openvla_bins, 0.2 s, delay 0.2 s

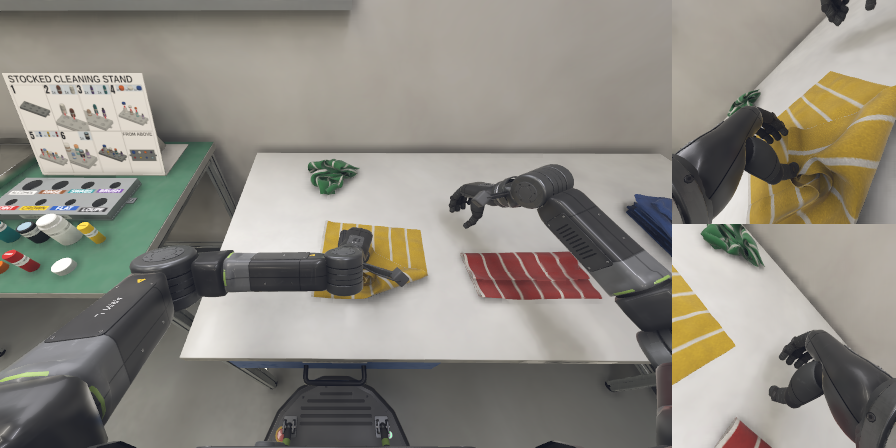R 345 -22 668, 0 63 77, -25 -75 61, 44, tips 15 17 125, 21 76 125, 4 76 126, -12 77 122, -27 79 109. L 68 82 647, 7 45 89, -25 87 -42, 46, tips 15 -16 125, 21 -78 125, 4 -78 125, -12 -78 122, -28 -80 109. Base. Head 0 47. Camera 1373, 0 -65 -76

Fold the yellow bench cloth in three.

118 129 132 128 130 131 116 128 128 128 128 128 128 128 128 128 128 128 128 128 128 128 115 126 130 128 128 128 123 128 128 128 128 128 128 128 128 128 128 128 128 128 128 128 128 128 128 128 128
